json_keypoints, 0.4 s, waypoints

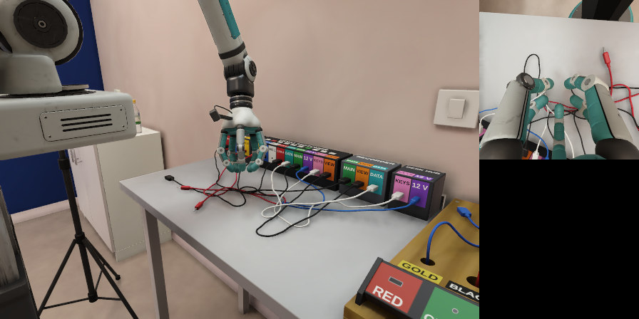R 434 -82 115, -25 -29 -92, 66 64 -38, 40, tips 0 -28 146, 26 -9 147, 16 23 147, -16 23 147, -27 -8 146. Base. Camera -31 -608 350, 62 72 -29, 75 -66 -3
{"arm": {"points": [464.5, -46.5, 225.7, 414.5, -100.9, 126.4, 454.4, -62.3, 103.4], "thumb": [0.0, -28.2, 146.3], "index": [26.3, -8.6, 146.9], "middle": [16.4, 22.6, 146.5], "ring": [-16.4, 22.8, 146.7], "little": [-26.7, -8.4, 146.2]}, "base": [0.0, 0.0, 0.000]}

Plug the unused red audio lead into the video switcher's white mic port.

{"arm": {"points": [456.9, -13.5, 217.0, 397.3, -75.4, 127.9, 414.8, -24.1, 101.1], "thumb": [0.0, -28.6, 146.3], "index": [26.4, -8.7, 146.9], "middle": [16.1, 23.2, 146.5], "ring": [-16.1, 23.2, 146.7], "little": [-26.8, -8.4, 146.2]}, "base": [0.2, 0.0, 0.001]}
